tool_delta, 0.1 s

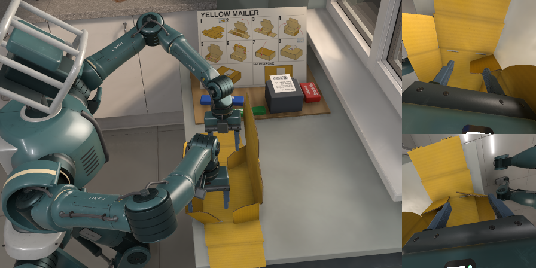R -26 954 836, 0 100 -1, -100 0 -6, 86. L 29 976 1094, 4 99 -16, 100 -5 -5, 67. Base. Camera 1056, -3 64 77, 100 5 0

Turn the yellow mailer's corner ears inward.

R499498502500500500500 L504496516506501500499
